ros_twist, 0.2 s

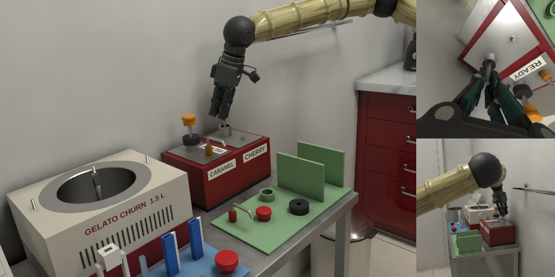R 814 69 206, 31 12 -94, -36 93 0, 9. Camera 117 805 496, 67 -65 -34, -72 -69 -10

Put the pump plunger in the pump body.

twist: {linear: {x: -0.002, y: 0.000, z: -0.002}, angular: {x: 0.00, y: 0.00, z: 0.00}}
gripper: {position: 0.030}
